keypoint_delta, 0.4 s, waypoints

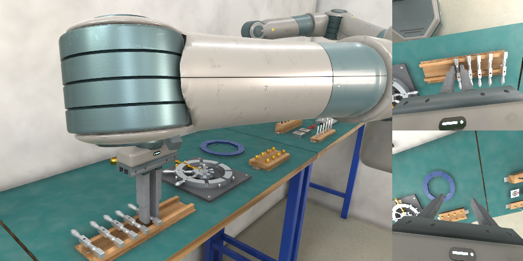R 204 229 1159, 0 100 0, 90 0 43, 87. L -87 378 594, 0 100 0, -65 0 -76, 16. Base. Camera 1186, 1 29 96, 100 -4 0

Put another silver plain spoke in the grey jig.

R500499500 L500501501508499509491500487 B500500500
